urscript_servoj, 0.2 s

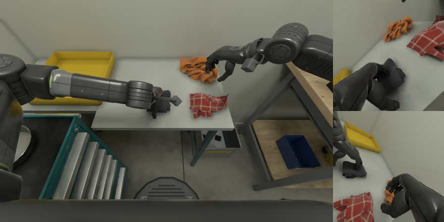R joints 91 62 -89 113 82 -45 12, 486 -183 162, 13 11 -99, 73 66 17, 39, tips 15 20 124, 21 74 125, 4 73 125, -12 74 122, -27 76 109. L joints 86 30 -104 119 40 -74 90, 425 40 35, 0 0 -100, -98 18 0, 79, tips 15 0 124, 21 -94 126, 4 -94 125, -12 -94 122, -28 -95 107. Torso joints 329. Base. Head 0 55. Camera 73 -1 528, 56 0 -83, 0 -100 0
servoj([1.5964, 1.0872, -1.5547, 1.9681, 1.4233, -0.7840, 0.2154]) # right
rq_move(153) # right
set_thumb([0.015, 0.020, 0.124]) # right
set_index([0.021, 0.074, 0.125]) # right
set_middle([0.004, 0.073, 0.125]) # right
set_ring([-0.012, 0.074, 0.122]) # right
set_little([-0.027, 0.076, 0.109]) # right
servoj([1.5029, 0.5204, -1.8176, 2.0696, 0.7006, -1.2963, 1.5700]) # left
rq_move(45) # left
set_thumb([0.015, 0.000, 0.124]) # left
set_index([0.021, -0.094, 0.126]) # left
set_middle([0.004, -0.094, 0.125]) # left
set_ring([-0.012, -0.094, 0.122]) # left
set_little([-0.028, -0.095, 0.107]) # left
set_torso([0.329])
set_base([0.000, 0.000, 0.0000])
set_head([0.0011, 0.9603])

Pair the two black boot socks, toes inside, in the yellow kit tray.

servoj([1.5967, 1.0876, -1.5546, 1.9697, 1.4223, -0.7843, 0.2168]) # right
rq_move(152) # right
set_thumb([0.015, 0.019, 0.124]) # right
set_index([0.021, 0.073, 0.126]) # right
set_ring([-0.013, 0.073, 0.121]) # right
servoj([1.4868, 0.5539, -1.8315, 2.1198, 0.6642, -1.3075, 1.5912]) # left
set_index([0.021, -0.094, 0.125]) # left
set_little([-0.028, -0.096, 0.107]) # left
set_base([0.000, 0.000, 0.0001])
